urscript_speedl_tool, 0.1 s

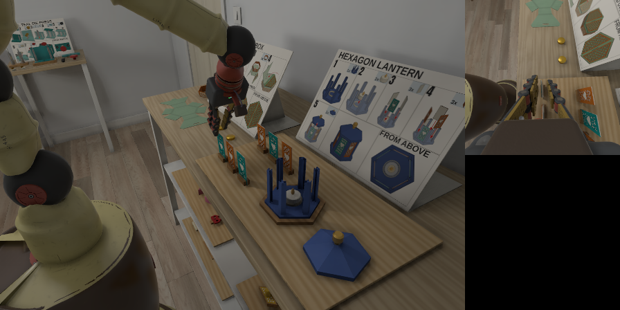R -66 371 776, -22 85 48, 90 -1 44, 21. Camera 496, -4 52 85, 100 8 0

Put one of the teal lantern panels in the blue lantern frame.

speedl(in_tool([-0.024, -0.007, 0.038, 0.06, 0.04, -0.03]), a=5)
rq_move(215)
